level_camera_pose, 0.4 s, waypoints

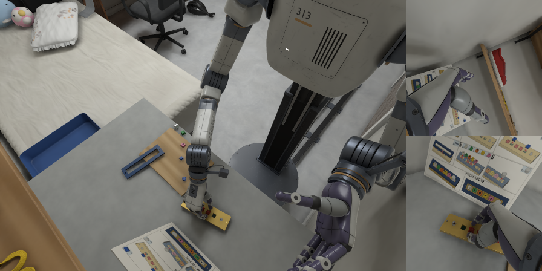R -11 830 197, 34 92 -21, -51 0 -86, 11, tips 15 28 124, 15 63 126, 7 45 62, -10 42 56, -22 42 51. L 127 385 55, -97 -14 -18, -14 -26 95, 96, tips 15 12 123, 21 -106 124, 4 -106 125, -13 -107 122, -28 -104 102. Base. Camera 1642, -3 85 53, 100 3 0
R497707299534592479449500414011t500500500i500500500m500500500r500500500l500500500 L532596264403486482486474595096t500500500i500500500m500500500r500500500l500500500 B500500500

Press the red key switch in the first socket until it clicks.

R497703299534592479449500414002t500505501i501494500m500498512r500499510l501497509
